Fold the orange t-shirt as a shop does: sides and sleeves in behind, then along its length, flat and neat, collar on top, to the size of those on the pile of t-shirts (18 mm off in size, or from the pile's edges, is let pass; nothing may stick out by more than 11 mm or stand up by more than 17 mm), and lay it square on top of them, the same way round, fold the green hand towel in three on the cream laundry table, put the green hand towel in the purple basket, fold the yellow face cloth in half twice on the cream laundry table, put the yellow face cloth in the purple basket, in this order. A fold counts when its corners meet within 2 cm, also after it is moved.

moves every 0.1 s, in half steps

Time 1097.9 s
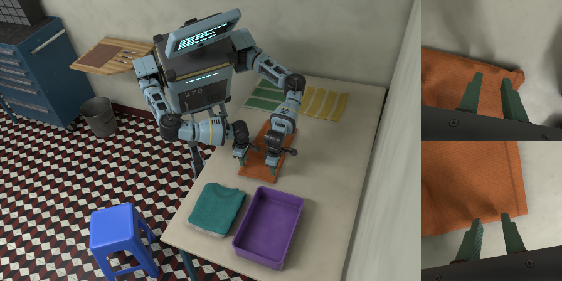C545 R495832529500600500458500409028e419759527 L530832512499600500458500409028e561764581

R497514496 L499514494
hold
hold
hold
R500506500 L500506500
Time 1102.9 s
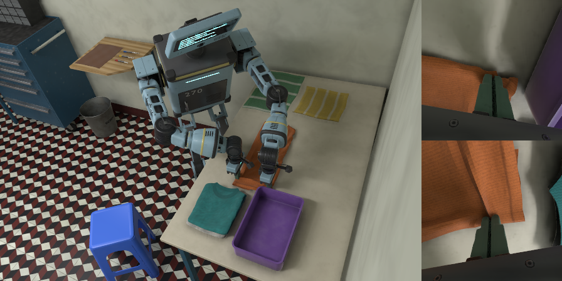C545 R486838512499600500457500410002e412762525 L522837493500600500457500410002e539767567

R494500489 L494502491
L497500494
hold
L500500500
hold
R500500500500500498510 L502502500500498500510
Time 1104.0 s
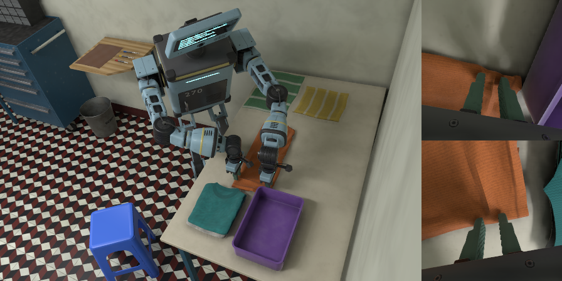C545 R486835512500600500457500410021e411761525 L523835493500600500458500409021e539766567

R503474506500500500504 L503474508500500500504
R504468512 L504468512
R507462519500500500504 L507462519500500500503
R513460530 L513460528
R517460540502500502503 L518462538502500500504
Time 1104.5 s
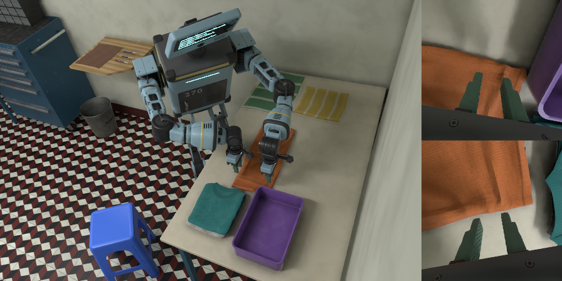C545 R488826517500600500457500410032e411756524 L525825499500600500458500409032e547761570

R522464547 L522464545e556474531
R525468553500498500503 L523468551500500500503
R524474559 L525474555
R526480559500500500504 L525484557502502500503
R525490557 L527490554
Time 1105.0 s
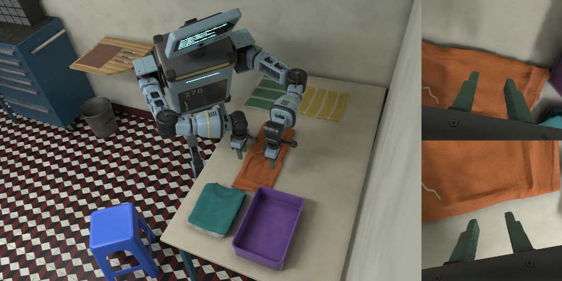C545 R495818532500600500458500409039e417752525 L531818513500600500457500410038e563756581

R525498553500500500503 L525496553500500500504
R525500553 L525500555
R525502555 L525502555
R523502551 L525500553
R520500545500500500503 L522500547502500502503
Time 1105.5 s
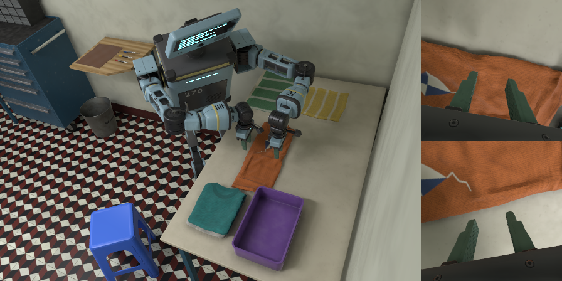C545 R501818547500600500458500409045e425752529 L538818528500600500458500409045e574756593

R516500536 L518500536
R512500524 L512502526500500500500
R506500513 L507502515
R503500504
hold
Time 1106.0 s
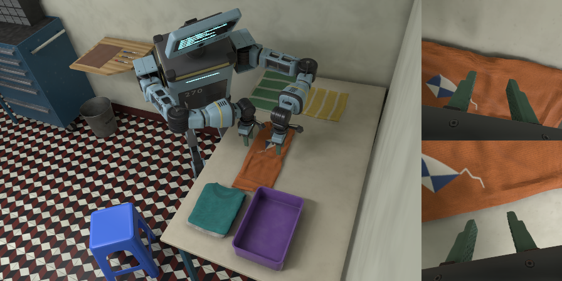C545 R503818551500600500458500409045e429752531 L540818533500600500458500409045e578756599

hold
R500506498 L500504498
R499514496 L499512496
R499520492 L497520494
R501526492500500500503 L497526494500500500503
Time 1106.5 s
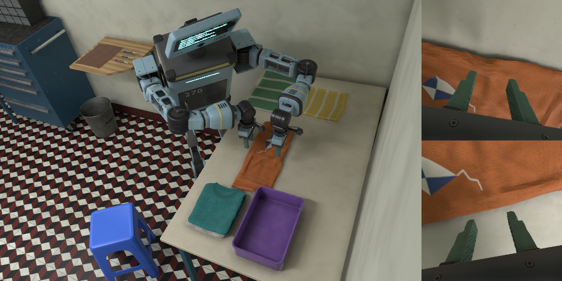C545 R503821550500600500458500409045e429754531 L539821532500600500458500409045e577757598

R501530492 L497530494
R499534494 L495534495
R499536494 L497534496
R499536494 L499534496
R500536498 L498536498
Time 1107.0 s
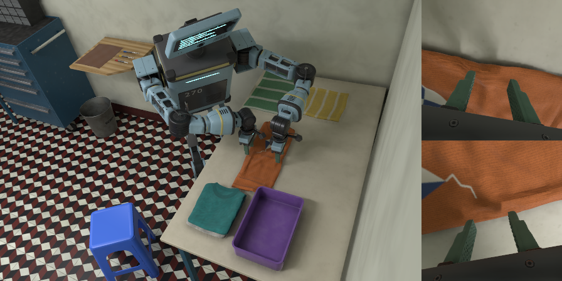C545 R503831549500600500458500409048e429759532 L539831531500600500458500409048e576761597

R500534498 L498534498
R500532500 L500532500
R502528500 L500528500e495506497
R500522500 L500522500
R498516500 L500516498
